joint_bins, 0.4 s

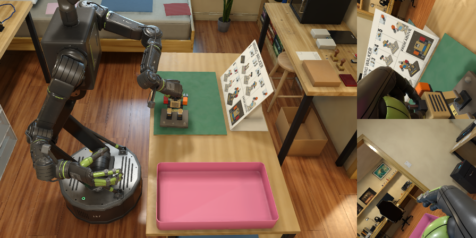R joints -31 10 81 115 115 -57 24, 219 -539 1097, 87 49 4, 49 -87 10, 96, tips 15 -12 123, 21 106 124, 4 106 125, -13 107 122, -28 104 102. L joints 77 -11 -94 85 34 -113 74, 449 -80 968, 10 50 -86, -99 8 -7, 2, tips 14 -37 123, 16 -63 125, 7 -45 63, -10 -43 56, -22 -42 51. Torso joints 466. Base. Camera 383 -1183 1963, 6 69 -72, 100 -4 4

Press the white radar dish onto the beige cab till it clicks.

128 128 128 128 128 128 128 255 128 128 128 128 128 128 128 128 128 128 128 128 128 128 128 127 128 127 128 127 129 128 15 123 160 145 122 93 147 128 128 128 128 128 128 128 128 128 128 128 128 128
